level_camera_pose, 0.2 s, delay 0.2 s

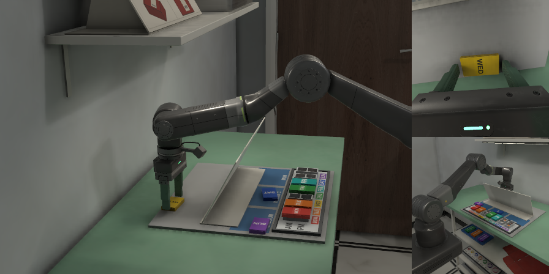R -106 616 1451, 0 100 1, -32 1 -95, 79. Base. Camera 645, -1 29 96, 100 3 0
R473654613500600501468501405079 B500500500

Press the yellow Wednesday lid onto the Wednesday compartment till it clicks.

R474656613500600500468500405060
